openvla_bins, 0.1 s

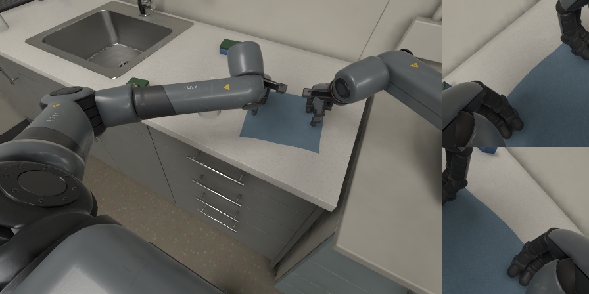R 270 -93 672, 1 62 78, 13 -78 62, 38, tips 17 20 123, 26 74 124, 6 74 124, -13 40 67. L 111 -128 696, 0 62 78, -42 71 -56, 38, tips 17 -20 124, 26 -74 125, 6 -74 125, -13 -40 67. Camera 489, 0 -62 -79

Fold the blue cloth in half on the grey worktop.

128 129 130 128 128 128 100 128 128 128 128 128 128 128 128 128 128 128 128 128 129 129 128 128 128 101 128 128 128 128 128 128 128 128 128 128 128 128
